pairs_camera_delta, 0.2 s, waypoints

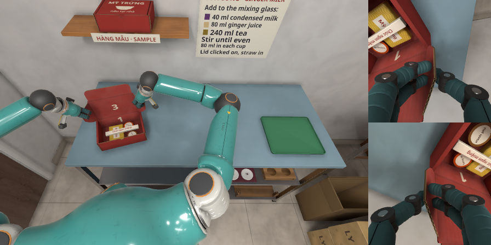R -206 -98 887, -33 24 91, -68 61 -41, 0, tips 0 -9 145, 12 5 146, -12 9 146. L -457 -37 838, 5 16 99, -97 -22 9, 0, tips 0 9 145, 12 -5 146, -12 -8 147. Base. Camera 833, 2 -60 -80

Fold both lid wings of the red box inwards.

R: position x=-6 y=+9 z=-3 rotation rx=+0.7 ry=+6.2 rz=+11.6 thumb thumb_x=+0 thumb_y=+9 thumb_z=-4 index index_x=+0 index_y=-4 index_z=-2 middle middle_x=+0 middle_y=-9 middle_z=-4 | L: position x=+8 y=+6 z=+2 rotation rx=+1.7 ry=-6.8 rz=-11.1 thumb thumb_x=+0 thumb_y=-9 thumb_z=-4 index index_x=+0 index_y=+1 index_z=+0 middle middle_x=+0 middle_y=+10 middle_z=-4 | base forward=+0 left=+0 turn_left=+0.0
